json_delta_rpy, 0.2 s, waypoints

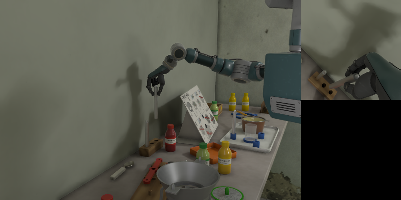R 661 119 289, 0 -1 -100, 81 59 0, 10, tips 15 33 124, 23 59 125, 6 58 125, -10 43 56, -22 42 51. Base. Camera -404 1025 540, 76 -62 -20, -63 -77 -1

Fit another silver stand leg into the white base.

{"arm": {"position": {"x": -35.1, "y": -34.6, "z": 12.9}, "rotation": {"roll": 0.2, "pitch": 0.5, "yaw": 13.7}, "grip": 0.00, "thumb": {"thumb_x": 0.9, "thumb_y": 12.2, "thumb_z": -3.9}, "index": {"index_x": -0.7, "index_y": -5.7, "index_z": -1.9}, "middle": {"middle_x": -0.5, "middle_y": -6.4, "middle_z": -2.9}, "ring": {"ring_x": -0.5, "ring_y": -0.4, "ring_z": 0.1}, "little": {"little_x": 0.6, "little_y": -0.8, "little_z": 0.6}}, "base": {"forward": 0.0, "left": -0.1, "turn_left": 0.0}}
